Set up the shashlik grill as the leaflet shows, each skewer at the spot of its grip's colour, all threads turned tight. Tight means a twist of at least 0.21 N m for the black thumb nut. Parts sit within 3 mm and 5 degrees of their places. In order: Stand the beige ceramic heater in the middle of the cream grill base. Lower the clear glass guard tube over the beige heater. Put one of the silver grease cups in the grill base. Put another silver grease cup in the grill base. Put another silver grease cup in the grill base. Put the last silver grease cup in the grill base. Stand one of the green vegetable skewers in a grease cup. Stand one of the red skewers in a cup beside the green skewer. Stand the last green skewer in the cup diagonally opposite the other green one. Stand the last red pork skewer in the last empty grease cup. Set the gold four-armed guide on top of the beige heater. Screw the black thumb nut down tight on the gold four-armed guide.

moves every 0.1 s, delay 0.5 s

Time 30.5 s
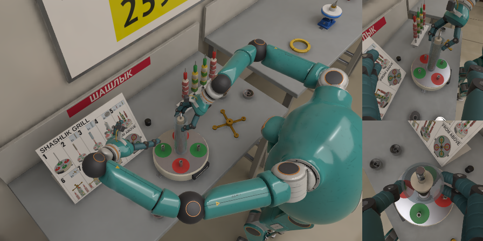C553 R499766445440578484474500596053t500465645i512535647m488535646e577732514 L461732407539547579590500455126t500575645i512426647m488426647e505730340

hold
Rt500499500
hold
hold
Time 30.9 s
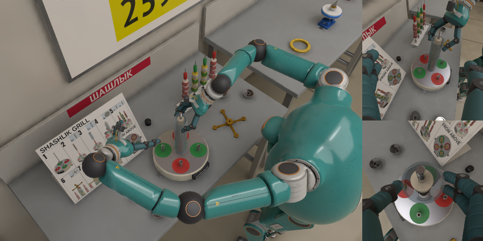C553 R499766445440578484474500596063t500460645i512540647m488540646e577732514 L461732407539547579589500455126t500575645i512426647m488426647e505730340

R507491502t500492500i500508500m500508500
R515481504
R522474508
R526477514500501499500
R528488525500503498500m500501500
R529502535501504498500
R528512540501504497500
R527517542500504497500
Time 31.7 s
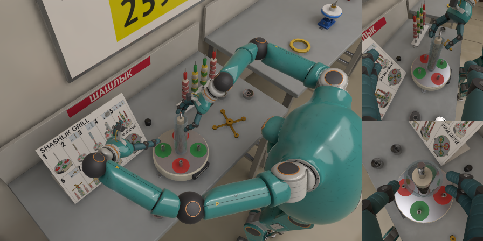C553 R503761446439578484474500596077t500452645i512546647m488547647e580728517 L460732407539547579589500455126t500575645i512426647m488426647e505730340

R525521542500505498500
R524524542500506498500
R523525541501506497500
R523527540501507497500
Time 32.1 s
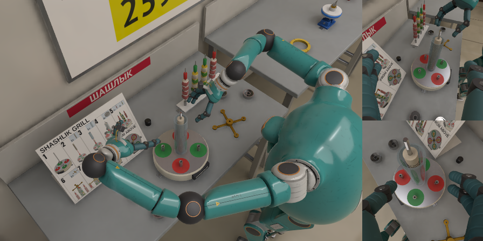C553 R515758458440579487478499598079t500451645i512548647m488548646e591728528 L460732407539547579590500455126t500575645i512426647m488426647e505730340

R522528540500508498500
R521529539500509498500
R521529539500509498500
R520531538500510498500
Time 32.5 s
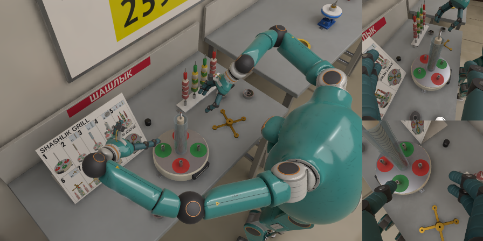C553 R526767476442581491485500599079t500451645i512548647m488548646e608733539 L461732407539547579590500455126t500575645i512426647m488426647e505730340

R520531538500512498500
R520532537500512498500
R519532536500513498500
R519534537500514498500
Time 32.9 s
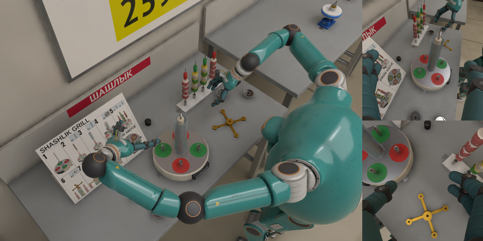C553 R536779493444583499497500600080t500451645i512548647m488548646e625737545 L461732407539547579590500455126t500575645i512426647m488426647e505730340

R519533537500515499500
R519533536500515499500
R520532535500515498500
R519530533499514498500
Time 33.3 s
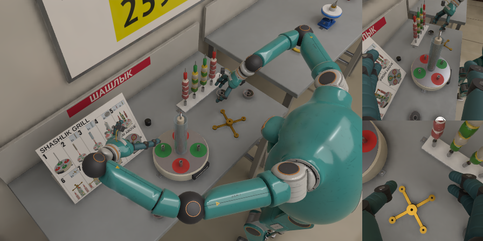C553 R545793510447585508514500599080t500451645i512548647m488548646e639740547 L460732407539547579590500455126t500575645i512426647m488426647e505730340

R514522525499511499500e511501499
R510514517500507500500
R505506509501504500500
hold
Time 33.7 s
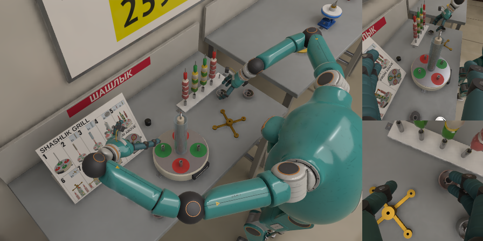C553 R553807526452586518536500593080t500451645i512548647m488548646e648743546 L461732407539547579590500455126t500575645i512426647m488426647e505730340

R500500500
hold
R499501500t500505500i500496500m500496500
R496509502t500504500i500498500m500497500
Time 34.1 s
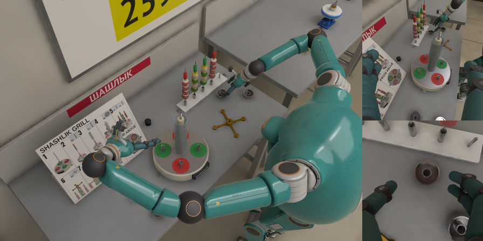C553 R559816536456587524549500587080t500451645i512548647m488548646e652744546 L461732407539547579590500455126t500575645i512426647m488426647e505729341

R493517505t500509500i500494500m500493500
R490522506t500500501i500499500m500499500
R489523506t500507500i500492500m500493500
R490520505t500498500i500499500m500500501
R493515504m500501500
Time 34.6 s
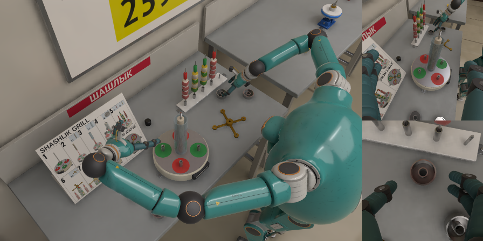C553 R559816536457587525549500587076t500453645i512546647m488546646e651745546 L461732407539547579589500455126t500575645i512426647m488426647e505729341

R496508503t500497500m500502500
hold
R500500500
hold
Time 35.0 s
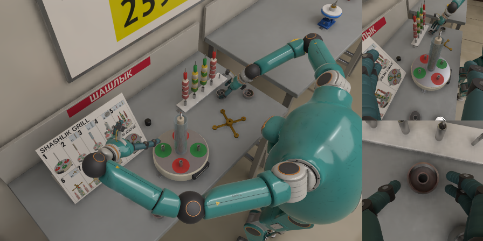C553 R555826538457587525549500587066t500459646i512541647m488541647e647752545 L460732407539547579590500455126t500575645i512426647m488426647e505729341

Rt500504500i500496500m500496500
Rt500505500i500495500m500495500
Rt500505500i500495500m500495500
Rt500505500i500495500m500495500
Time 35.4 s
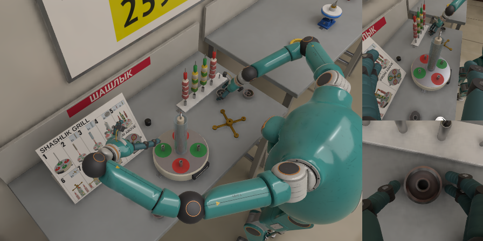C553 R553829539457587525549500587069t500456646i512542647m488543647e646753545 L461732407539547579590500455126t500575645i512426647m488426647e505729341

Rt500505500i500495500m500495500
Rt500505500i500495500m500495500
Rt500505500i500495500m500495500
Rt500500499i500499500m500495500
Rt500505499i500497499m500497499
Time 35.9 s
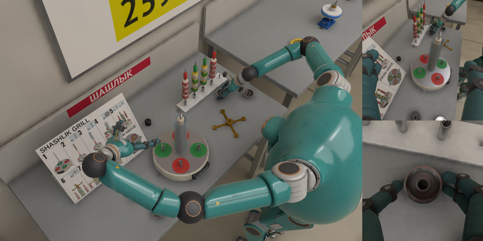C553 R553829539457587525549500587059t500461646i512537647m488538647e646753545 L460732407539547579590500455126t500575645i512426647m488426647e505729341

Rt500510498i500493499m500494499
Rt500515497i500490498m500491498
Rm500490498
Rt500514497i500489498m500489498
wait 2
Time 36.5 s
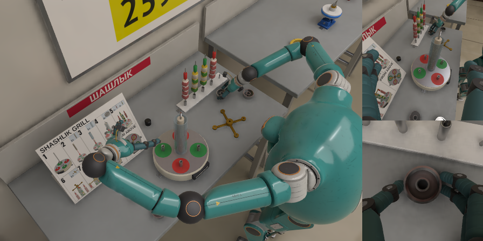C553 R554829539457587525549500587051t500465645i512533646m488534647e646753545 L460732407539547579589500455126t500575645i512426647m488426647e505729341

R500489499500497500500
R498477497500494500500
R493467489500490500500
R488465479500485500500
R483466472500482500500
R480471469500482500500
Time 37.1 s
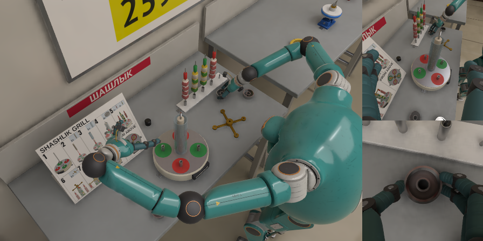C553 R554827539456587524548500588050t500466645i512533646m488533647e646752545 L460732407539547579589500455126t500575645i512426647m488426647e505729341

R478475466499482500500e477491500
R476478465500482499500
R475480464500482500500
R474481462500481500500
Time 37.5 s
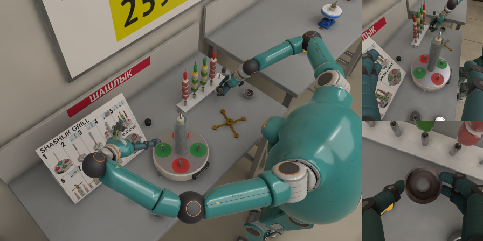C553 R549813531452586515530500596050t500466645i512533646m488533647e645745546 L461732407539547579589500455126t500575645i512426647m488426647e505729341

R473484462500481500500
R472487462500482500500
R470490462499482500500
R469492462499482500500
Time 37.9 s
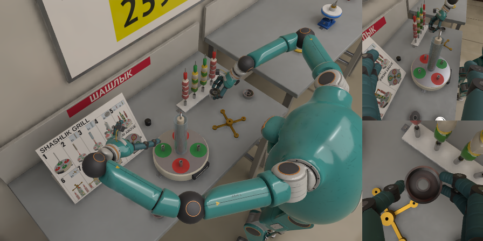C553 R538803516450587502503500600050t500466645i512533646m488533647e635742546 L460732407539547579589500455126t500575645i512426647m488426647e505729341

R469495461500482500500
R469498461500482500500
R468501462500482500500
R468505462500482501500
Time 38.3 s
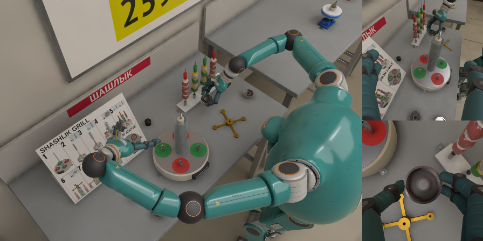C553 R526797499452587487475500597050t500466645i512533646m488533647e619744543 L461732407539547579589500455126t500575645i512426647m488426647e505729341

R469508463500483501500
R471509465500484500500
R478508474500487500500
R485506482500491501500
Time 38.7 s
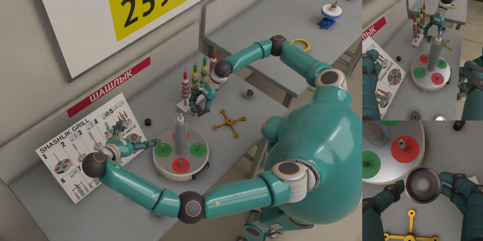C553 R512796482457587475450501587050t500466645i512533646m488533647e602746534 L461732407539547579589500455126t500575645i512426647m488426647e505729341

R493503492500496501500
hold
hold
hold
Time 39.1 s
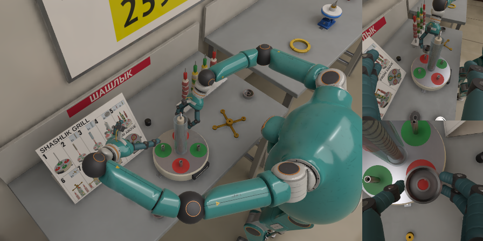C553 R500800467464587465431501572050t500466645i512533646m488533647e587749523 L460732407539547579589500455126t500575645i512426647m488426647e505729340

hold
R500502500
R501505499
R501506499
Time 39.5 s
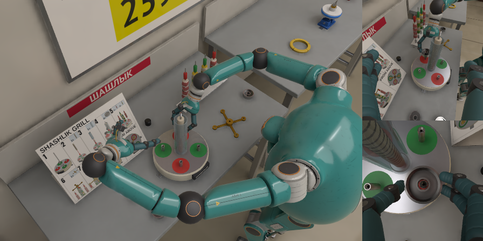C553 R499801465465586464428500570050t500466645i512533646m488533647e585749520 L461732407539547579589500455126t500575645i512426647m488426647e505729340

R500505500
R500505500
R500505500
R500505500
R500505500
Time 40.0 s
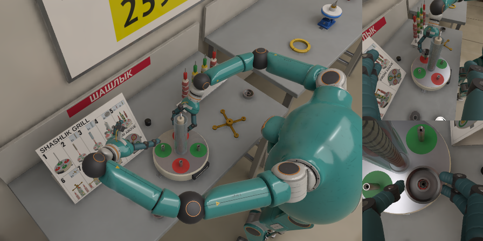C553 R499802465465586464429500570050t500466645i512533646m488533647e586750520 L460732407539547579590500455126t500575645i512426647m488426647e505729341

R500506500
R500506500
R500506500
R500505500
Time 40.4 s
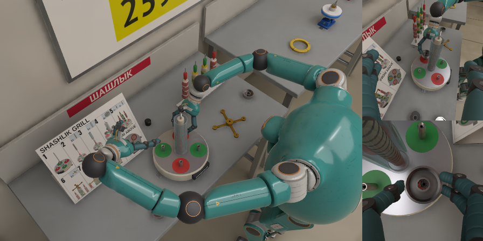C553 R499804465465586464429500570050t500466645i512533646m488533647e586752520 L460732407539547579589500455126t500575645i512426647m488426647e505729341

R501505500
R501506499
R500506499
R500506500
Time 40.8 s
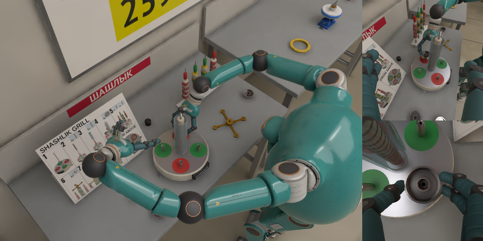C553 R499807465465586464429500570050t500466645i512533646m488533647e586753520 L460732407539547579590500455126t500575645i512426647m488426647e505729340

R501505500
R501505500
R500505500
R500506500
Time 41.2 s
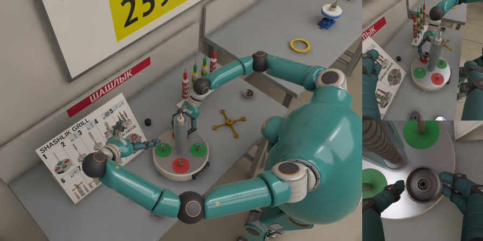C553 R499809465465586464429500570050t500466645i512533646m488533647e586754519 L460732407539547579589500455126t500575645i512426647m488426647e505729341

R500505500
R500505500
hold
hold
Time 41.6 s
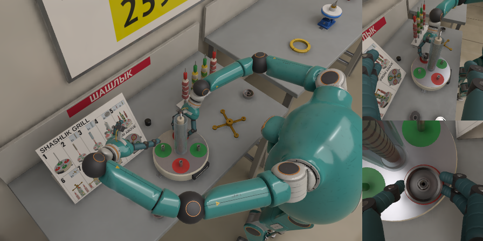C553 R499811465465586464429500570050t500466645i512533646m488533647e586755519 L460732407539547579590500455126t500575645i512426647m488426647e505729340

hold
Rt500507499i500494499m500494499
Rt500499500i500499500m500499500
Rt500498500i500502500m500502500
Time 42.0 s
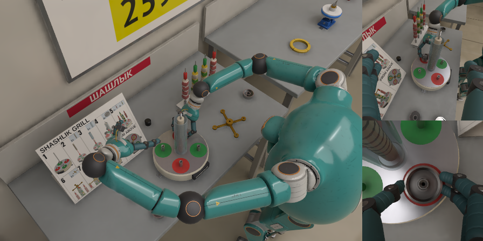C553 R499814465465586464429500570050t500466645i512533646m488533647e586756519 L460732407539547579589500455126t500575645i512426647m488426647e505729341

Rt500498500i500503500m500503500
Rt500497500i500504500m500504500
Rt500494500i500506500m500506500
R500500500
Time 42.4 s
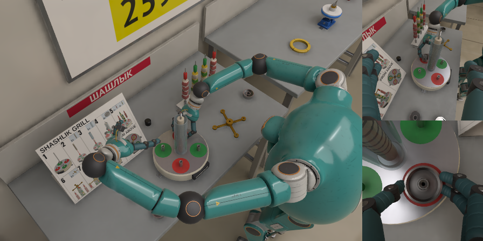C553 R499814465465586464429500570051t500465645i512534646m488534647e586756519 L460732407539547579590500455126t500575645i512426647m488426647e505729341

Ri500503500
hold
hold
hold
hold
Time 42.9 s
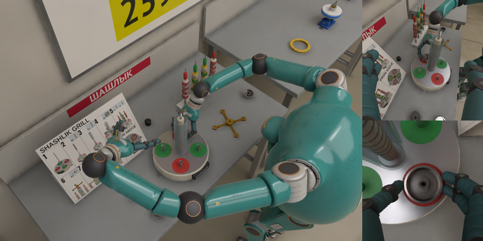C553 R499814465465586464429500570061t500460645i512539647m488539647e586756519 L461732407539547579590500455126t500575645i512426647m488426647e505729340

R504490504t500493500i500508500m500507500
R510480509
R518475517496501504500i500506500
R527477524492502507500
R534482530490503509500
R539487532490503511500
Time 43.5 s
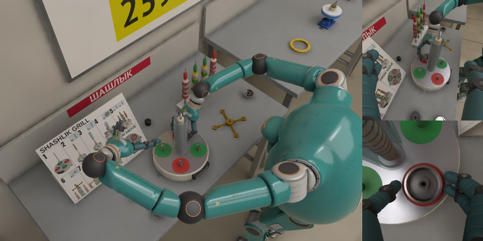C553 R499812465465586464429500570068t500457645i512542647m488542647e587756520 L460732407539547579589500455126t500575645i512426647m488426647e505730340

R542493532490503511500
R542495531490504510500
R543497532491504508500e566497517
R544499531493504507500
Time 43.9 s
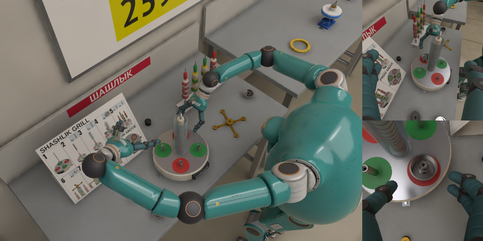C553 R510802475456579458431500572079t500451645i512547647m488547647e602754533 L460732407539547579589500455126t500575645i512426647m488426647e505729341

R543500530495504506500
R543502530496505505500
R543502530497505503500
R544503529499506501500
